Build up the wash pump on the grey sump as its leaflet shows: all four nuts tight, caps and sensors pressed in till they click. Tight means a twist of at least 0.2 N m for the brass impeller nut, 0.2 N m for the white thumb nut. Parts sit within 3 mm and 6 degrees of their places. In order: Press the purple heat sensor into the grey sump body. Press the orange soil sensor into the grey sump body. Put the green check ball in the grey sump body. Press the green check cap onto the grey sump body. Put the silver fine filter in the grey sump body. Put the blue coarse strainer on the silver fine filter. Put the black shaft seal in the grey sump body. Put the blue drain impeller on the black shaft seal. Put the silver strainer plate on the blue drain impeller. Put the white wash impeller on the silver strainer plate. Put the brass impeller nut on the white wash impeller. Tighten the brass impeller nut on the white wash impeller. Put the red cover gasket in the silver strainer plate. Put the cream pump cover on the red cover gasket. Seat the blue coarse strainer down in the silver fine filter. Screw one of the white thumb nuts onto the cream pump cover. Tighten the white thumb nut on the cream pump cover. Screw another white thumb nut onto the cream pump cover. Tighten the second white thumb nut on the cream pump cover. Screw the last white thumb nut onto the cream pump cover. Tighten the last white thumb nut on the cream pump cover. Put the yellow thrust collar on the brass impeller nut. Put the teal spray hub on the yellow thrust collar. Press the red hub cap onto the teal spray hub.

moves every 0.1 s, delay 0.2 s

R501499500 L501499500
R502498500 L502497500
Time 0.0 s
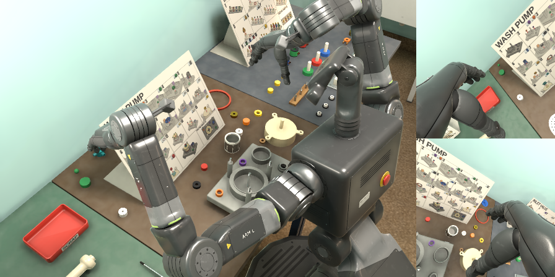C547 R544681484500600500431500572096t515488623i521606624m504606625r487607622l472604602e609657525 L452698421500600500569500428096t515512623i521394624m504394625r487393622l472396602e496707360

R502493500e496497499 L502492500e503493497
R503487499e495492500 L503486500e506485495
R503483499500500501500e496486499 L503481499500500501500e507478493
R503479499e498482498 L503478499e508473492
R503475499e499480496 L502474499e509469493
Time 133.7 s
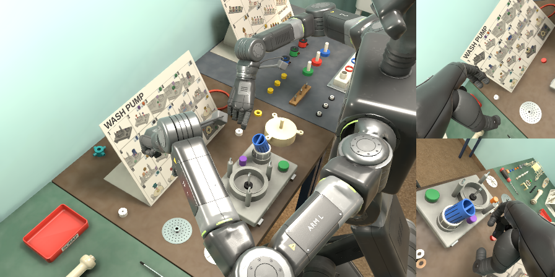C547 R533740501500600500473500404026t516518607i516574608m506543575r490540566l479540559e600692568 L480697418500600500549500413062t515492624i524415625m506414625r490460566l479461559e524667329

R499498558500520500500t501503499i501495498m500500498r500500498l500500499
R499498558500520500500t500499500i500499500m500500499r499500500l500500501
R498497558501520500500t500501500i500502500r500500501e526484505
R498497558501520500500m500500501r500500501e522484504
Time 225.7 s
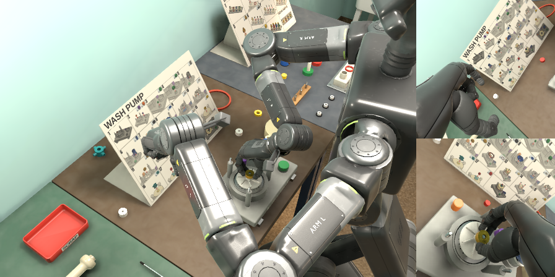C547 R535752454500600499428501569019t515530625i524564625m506563625r490543556l478542551e543691512 L482697417500600500549500413041t515492617i515415618m506457574r490460566l479461559e525667328

Re496493489
hold
hold
Rt503509498i499497500m500496499
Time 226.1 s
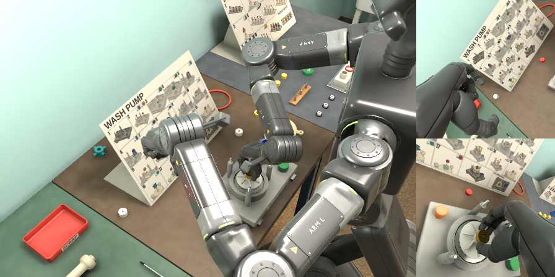C547 R535752453500600500449500586019t514530625i524564625m506564625r490543556l478542551e541688507 L482697417500600500549500413041t515492617i515415618m506457574r490460566l479461559e524667328

R500499501500497500500t501502500i500499500m500499500
R500499501500478500500t500499500i500501500m500501500e503503512
R500500501500456501500t500499500i500502500m500502500e506501527
R501500501500443501500t500499500i500503500m500502500
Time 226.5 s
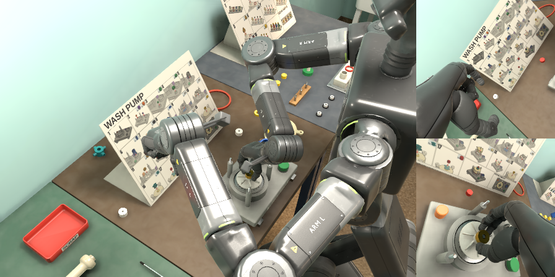C547 R534752453500600500440500580021t514529625i524565625m506564625r490543556l478542551e542688509 L482697417500600500549500413041t515492617i515415618m506457574r490460566l479461559e524667328

R501499501500440501500t500498500i500503500m500503500e506474541
R501498501500439500500t500493499i500506500m500506500r500499502l500499501e514478550
R501499501499439500500t501493499r500500504l501498505e524487557
R502499501499440500500t501496499i500503500r500499504l500499504
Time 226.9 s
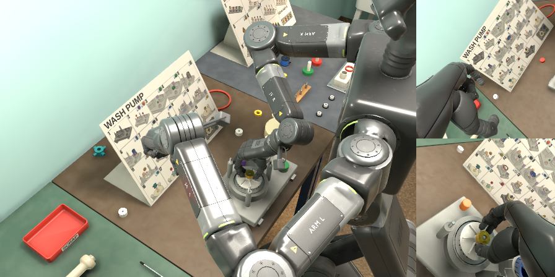C547 R534752453500600500401500512029t514525625i524569625m506568625r490543556l478541551e545682525 L482697418500600500549500413041t515492617i515415618m506457574r490460566l479461559e524667328

R502499501499440501500t501499500r500497504l501498504
R501498500499441500500r500497504l500499504e508448519
R501499500499445500500t500501500r500499504l501499504
R500498500499463500500r500501503e497460496
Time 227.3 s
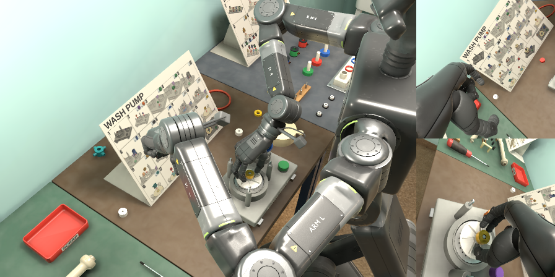C547 R535752454500600501425500434036t515521624i524572625m506572625r490540562l479539556e552669541 L482697418500600500549500413041t515492617i515415618m506457574r490460566l479461559e525667328

R500498501499483500500t500502500i500499500m500498500r500500503
Rt500505500i500496500m500495500e501499501
hold
Rt500504500i500496500m500495500
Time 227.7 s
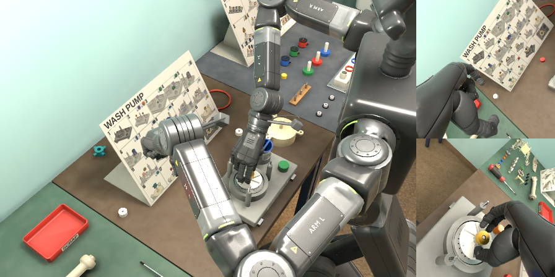C547 R534752453499600500451500413032t515523624i524570625m506570625r490540566l479539559e551659539 L481697417500600500549500413041t515492617i515415618m506457574r490460566l479461559e525667328

Rt500504500i500496500m500495500
Ri500496500m500495500
Rt500504500i500496500m500495500
Rt500499500i500496500m501500500
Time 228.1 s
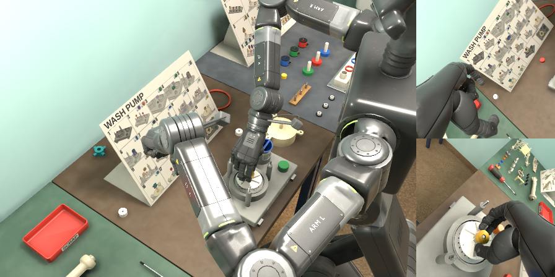C547 R534752454500600500451500413022t515527624i524565625m506564625r490540566l479539559e551659540 L482697418500600500549500413041t515492617i515415618m506457574r490460566l479461559e525667328

Ri500496500m500501500
Rt501510498i499497499m500495498r500500499
Rt502522493i498492497m499489495r500500497l500501498
Rt502523493i498491497m499489496l501500497
Rr500500497l501500497
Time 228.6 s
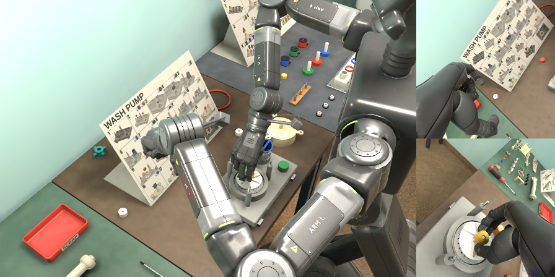C547 R534752453500600500451500413019t515529624i524563625m506562625r490540565l479539559e551659540 L481697417500600500549500413041t515492617i515415618m506457574r490460566l479461559e525667328

R501499500500501500500r500500497l501500497
R501499500500505500500r500500497
R501499501500511500500r500500497l500500498
R501499501500514500500t502523492i498490496m500489495r500500497l500500498
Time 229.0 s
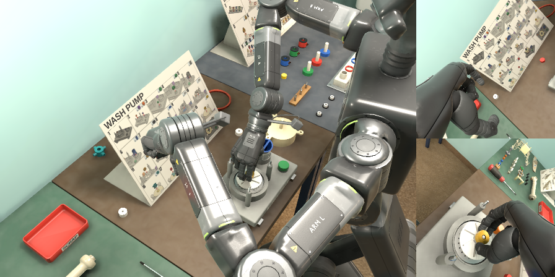C547 R534752453500600500449500414018t515529624i524562625m505562625r490540561l479539555e552660540 L482697417500600500549500413041t515492617i515415618m506457574r490460566l479461559e525667328

R501499501500515500500t503523492
R501499501500515500500r500501498l500501498
R501499501500515500500t505525491i498489496m500487494
R501499501500515500500t506527490i498487496m500486494r499501499l500501499
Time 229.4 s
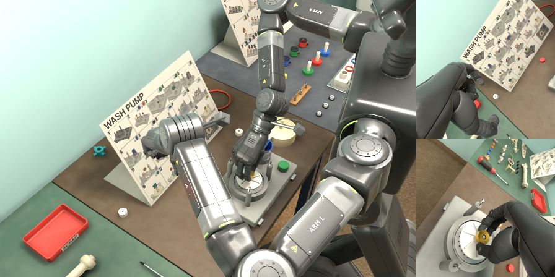C547 R534752454500600500432500426017t513530624i524562625m505562625r491540558l479539553e554668543 L482697417500600500549500413041t515492617i515415618m506457574r490460566l479461559e525667328

R501499501500514501500t506529489m500485493r499501499l500501499
R501499501500510500500
Rr500501499l500501499
R501499500500501500500
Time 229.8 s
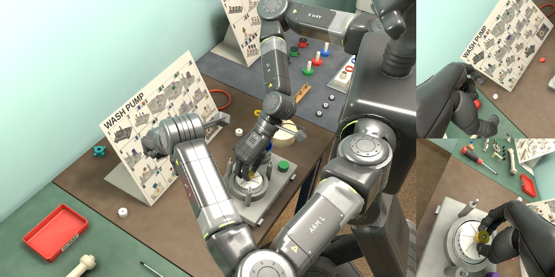C547 R534752454500600499420500440017t513530624i524562625m506562625r490541557l478541551e554675543 L482697417500600500549500413041t515492617i515415618m506457574r490460566l479461559e525667328

hold
Rt508529488i497487495r500502499
R501499501500501500500e498497498
R501499501500505500500
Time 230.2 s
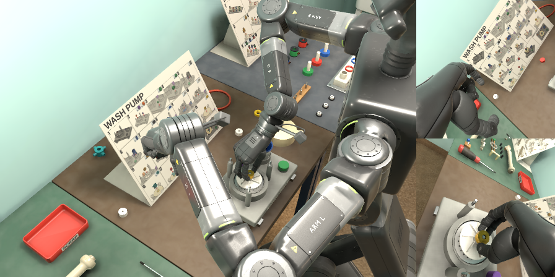C547 R534752454500600500420500440017t513530624i524562625m506562625r490542556l478541551e554675543 L482697417500600500549500413041t515492617i515415618m506457574r490460566l479461559e525667328

R501499500500511500500
R501499500500514500500
R501499500500515500500
R501499501500510500500
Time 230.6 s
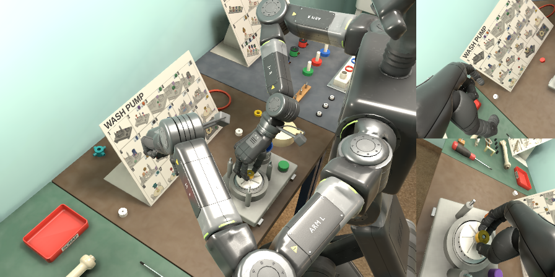C547 R534752454500600500413500450017t513530624i524562625m506562625r490543556l478541550e554678541 L482697417500600500549500413041t515492617i515415618m506457574r490460566l479461559e525667328

hold
hold
Rt509528489
hold
hold
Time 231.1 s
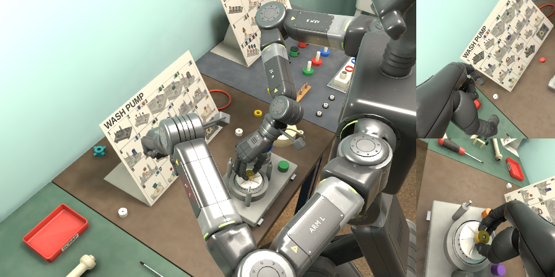C547 R534752454500600499409500458017t513530624i524562625m506562625r490543556l478541550e553680541 L482697417500600500549500413041t515492617i515415618m506457574r490460566l479461559e525667328

R501499500500507500500
R501499500500512500500e496509491
R501499500500515500500
R501499500500514500500
